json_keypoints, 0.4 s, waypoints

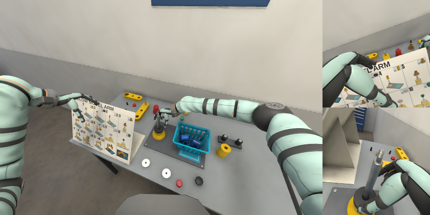R 504 23 132, -34 34 -88, 71 71 0, 48, tips 13 -2 104, 13 81 105, 5 37 62. L 419 309 309, -3 -42 -91, -100 9 0, 81, tips 13 10 103, 18 -89 104, 3 -90 105. Base. Head 2 40. Camera 115 3 631, 72 2 -70, 3 -100 0
{"right": {"points": [544.7, -17.9, 237.2, 480.2, -0.7, 132.0, 528.1, 47.3, 132.3], "thumb": [12.6, -1.8, 104.4], "index": [12.8, 80.5, 105.4], "middle": [5.0, 36.8, 62.0]}, "left": {"points": [423.1, 359.4, 418.0, 368.9, 313.5, 309.0, 469.1, 304.7, 309.3], "thumb": [12.7, 10.4, 103.3], "index": [17.8, -89.0, 104.3], "middle": [3.4, -89.5, 105.2]}, "base": [0.0, 0.0, 0.000], "head": [0.027, 0.699]}

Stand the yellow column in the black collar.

{"right": {"points": [544.3, -18.5, 354.4, 479.4, -1.4, 249.3, 527.0, 46.5, 249.5], "thumb": [12.7, -1.8, 104.4], "index": [12.8, 80.7, 105.3], "middle": [5.0, 36.6, 62.0]}, "left": {"points": [422.9, 359.7, 418.0, 368.7, 313.8, 309.0, 468.9, 305.0, 309.3]}}
